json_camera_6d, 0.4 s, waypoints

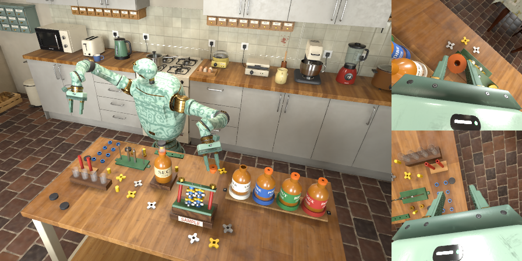R -728 -116 1600, -14 97 20, -96 -18 20, 58. L 84 180 1277, 18 97 -15, -96 14 -24, 40. Base. Camera 1106, 2 -84 -54
{"right": {"position": [-0.728, -0.116, 1.600], "rotation": [-0.231, 0.162, -0.959, -0.964, -0.175, 0.202], "gripper": 0.058}, "left": {"position": [0.084, 0.180, 1.277], "rotation": [0.206, -0.191, -0.960, -0.962, 0.142, -0.235], "gripper": 0.040}, "base": [0.000, 0.000, 0.000]}

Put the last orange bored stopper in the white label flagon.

{"right": {"position": [-0.728, -0.116, 1.600], "rotation": [-0.231, 0.161, -0.960, -0.964, -0.175, 0.202], "gripper": 0.058}, "left": {"position": [0.084, 0.181, 1.277], "rotation": [0.206, -0.191, -0.960, -0.961, 0.142, -0.235], "gripper": 0.030}, "base": [0.031, -0.048, 0.200]}
